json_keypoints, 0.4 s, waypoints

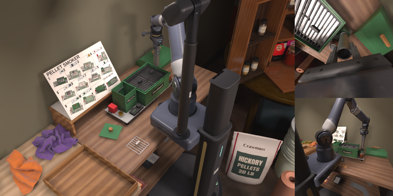R 494 -239 242, 0 0 -100, 92 -39 0, 39. Base. Camera -630 959 1278, 53 -52 -66, -71 -70 -1
{"arm": {"points": [494.0, -239.6, 362.2, 466.9, -227.5, 242.3, 520.9, -250.4, 242.2]}, "base": [0.0, 0.0, 0.000]}

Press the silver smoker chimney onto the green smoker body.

{"arm": {"points": [494.1, -238.5, 352.3, 472.2, -229.1, 232.2, 517.1, -248.2, 232.4]}}
